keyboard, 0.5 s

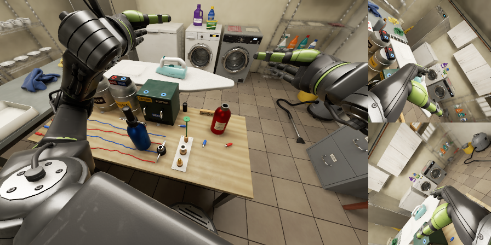R 215 125 333, -65 10 75, 76 19 63, 96, tips 15 -12 123, 21 106 124, 4 106 125, -13 107 122, -28 104 102. L -87 74 438, 69 2 72, 72 -16 -68, 96, tips 15 12 123, 21 -106 124, 4 -106 125, -13 -107 122, -28 -104 102. Base. Head 24 49. Camera 679, 0 76 65, 100 0 0

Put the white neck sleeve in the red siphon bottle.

R> a100 f58 s35 k14 q23 j12
